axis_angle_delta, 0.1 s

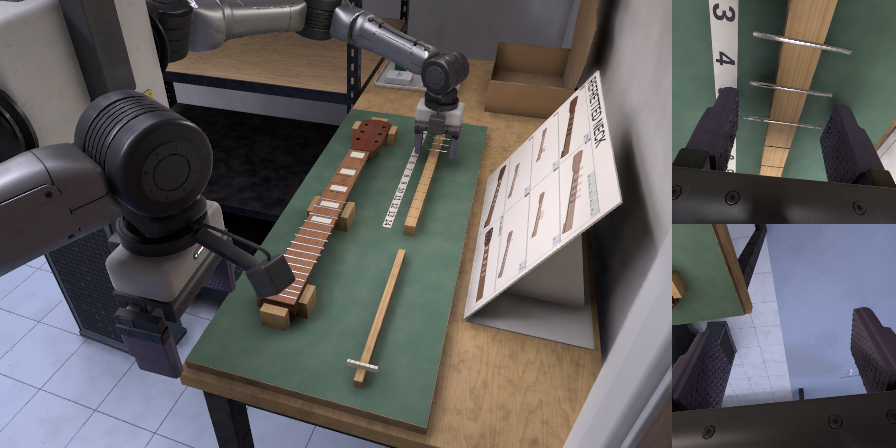R 380 -300 274, 0 0 -100, 0 -100 0, 94. L 520 455 50, 0 0 -100, 100 -2 0, 64. Base. Camera 606 -572 638, -23 75 -62, 96 29 -1

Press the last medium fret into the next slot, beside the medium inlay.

right position: 0.0 0.0 0.0
left gripper: 4.3
base: 0.0 0.0 0.0
